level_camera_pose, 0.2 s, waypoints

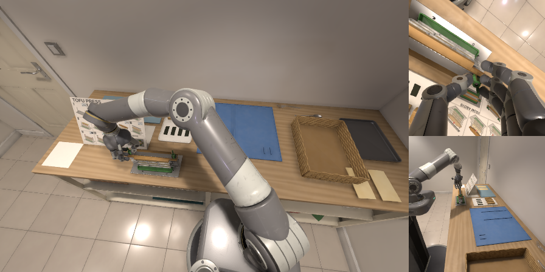R -390 716 402, 0 100 -1, -91 0 -41, 11, tips 0 -18 176, 30 16 178, 0 16 178, -30 16 178. Base. Head 10 55. Camera 872, 0 82 58, 100 0 0
R402679351500600499409500459011t500500500i500500500m500500500r500500500 B500500500 E500500

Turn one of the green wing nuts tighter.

R402679351500600499407500464009t500502499r500495498
